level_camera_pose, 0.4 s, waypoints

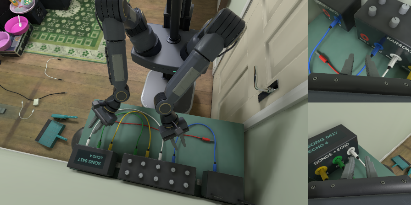R -306 759 205, -65 52 -56, -66 -2 75, 24. L 82 758 126, 31 77 -55, -92 10 -37, 27. Base. Camera 859, -3 92 40, 100 4 0
R423690301435552444434498575024 L521689282531577445408510463027 B500500500

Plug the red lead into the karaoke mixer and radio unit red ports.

R427690307423553464461505592024 L531689285546574451422507438027
